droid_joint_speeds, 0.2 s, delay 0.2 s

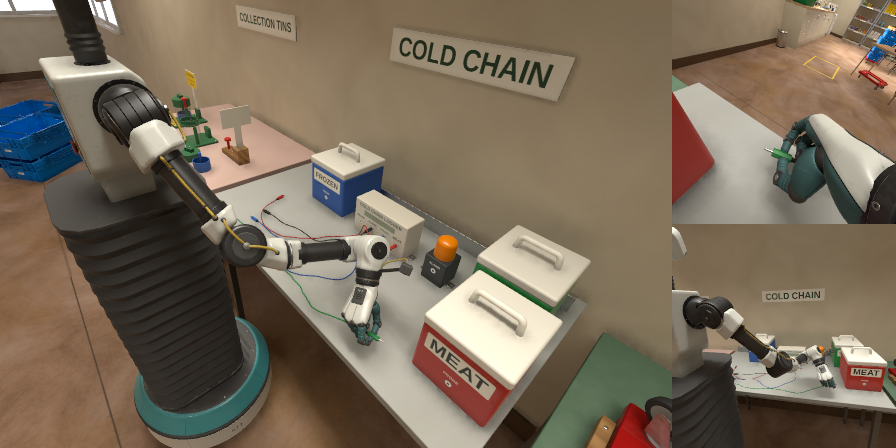R joints 14 38 60 3 -103 156, 283 -655 51, 9 -35 -93, -98 -21 -1, 1, tips 18 34 106, 20 55 108, 6 45 63, -10 43 56, -22 42 51. Torso joints 447. Base. Camera -128 -954 771, 54 59 -60, 76 -65 4

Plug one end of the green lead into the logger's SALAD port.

[-0.28, -0.10, 0.79, -0.12, -0.04, -0.52, 1.00, 0.000, 0.000, 0.000, -0.002, -0.005, 0.002, 0.000, 0.000, 0.000, 0.000, 0.000, 0.000, 0.000, 0.000, 0.000, 0.000, 0.000, 0.000, 0.00]
